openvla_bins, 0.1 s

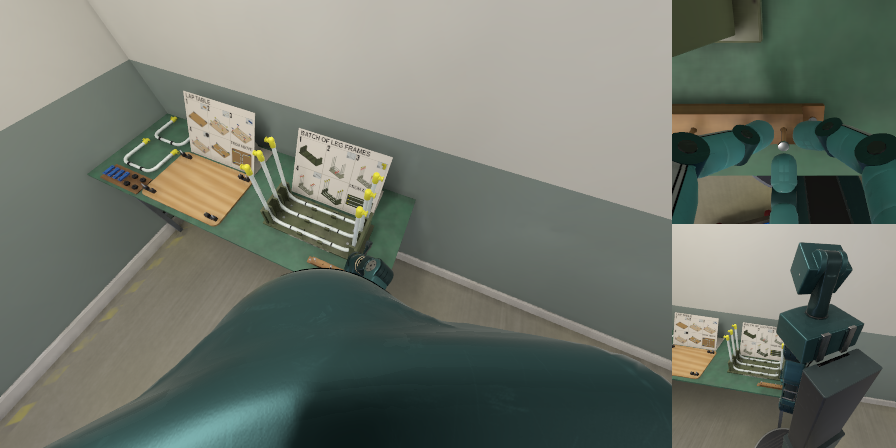R 78 202 859, 0 50 87, 58 71 -40, 17, tips 0 -17 153, 14 8 152, -14 8 152. Base. Camera 899, 0 -49 -87

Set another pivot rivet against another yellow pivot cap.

128 129 129 128 128 128 29 128 128 128 128 128 128 128 128 128 128 128 128
